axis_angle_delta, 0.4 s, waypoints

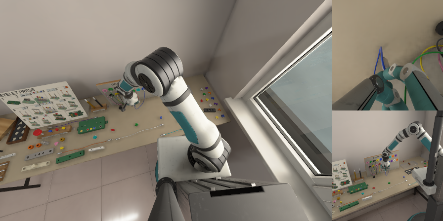R 495 397 99, 20 4 -98, 96 18 20, 41, tips 0 28 100, 1 1 141, 17 23 146, -17 23 146, -9 1 144. Base. Camera 7 184 837, 48 -4 -88, -8 -100 0

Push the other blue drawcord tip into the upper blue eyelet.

position: -0.7 -0.3 -5.1; rotation: -0.16 0.99 -0.01 6.0; thumb: 0.0 0.0 0.1; index: -1.3 0.2 -0.9; middle: 0.0 0.0 0.0; ring: 0.0 0.0 0.0; little: 1.1 0.0 -0.6
base: 0.0 0.0 0.0
